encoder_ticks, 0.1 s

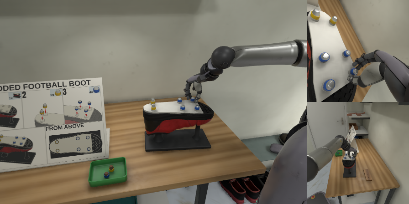R joints 164 69 24 124 -101 -63 60, 463 -257 184, -1 1 -100, 98 -20 -1, 22, tips 12 22 104, 21 57 105, 6 57 105, -8 34 55. Torso joints 710. Base. Camera 101 304 510, 64 -61 -47, -70 -72 0
3909,2838,2323,3457,896,1327,2736,22,12,22,104,21,57,105,6,57,105,-8,34,55,710,0,0,2048

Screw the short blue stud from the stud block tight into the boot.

3820,2975,2448,3379,1071,1369,2191,22,12,22,105,20,56,105,6,57,105,-8,34,55,709,0,0,2048
